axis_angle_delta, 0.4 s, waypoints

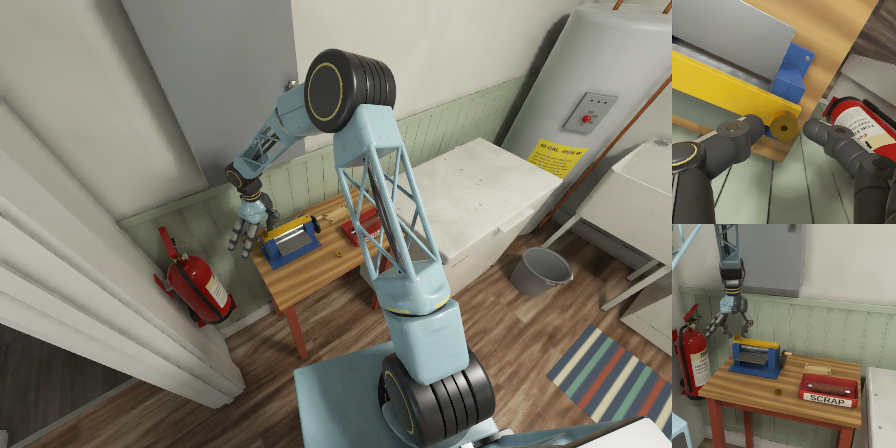R 702 275 164, 0 -1 -100, -65 76 0, 36, tips 0 -31 176, 30 119 162, 0 28 178, -30 125 157. Camera 16 182 917, 64 -18 -75, -27 -96 0

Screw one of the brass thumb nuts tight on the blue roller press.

position: 0.0 0.0 -0.1; rotation: 0.00 0.00 1.00 45.3; gripper: 3.6; thumb: 0.0 -0.1 0.0; index: 0.0 0.2 -0.2; middle: 0.0 0.0 0.0; ring: 0.0 0.0 0.0
